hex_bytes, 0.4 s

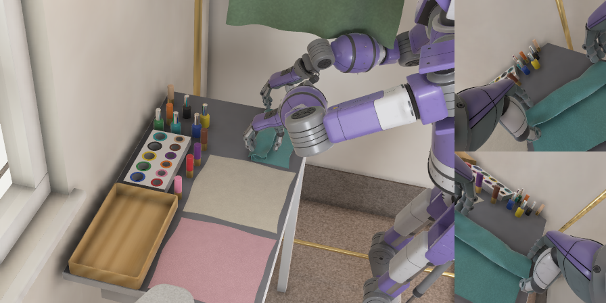R 209 1239 1752, 0 100 0, -97 0 25, 46, tips 15 17 124, 21 77 126, 4 77 125, -13 78 121. L 159 1239 1561, 1 100 0, 97 -1 -26, 46, tips 15 -16 124, 21 -77 126, 4 -77 125, -12 -78 122. Base. Camera 1281, 3 63 78, 100 -4 0

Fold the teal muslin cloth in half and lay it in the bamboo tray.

81380F72E8E37F680385D80080080080080080080080080080080080080B7EF72D7178097FE85D800800800800800800800800800800800800800800800
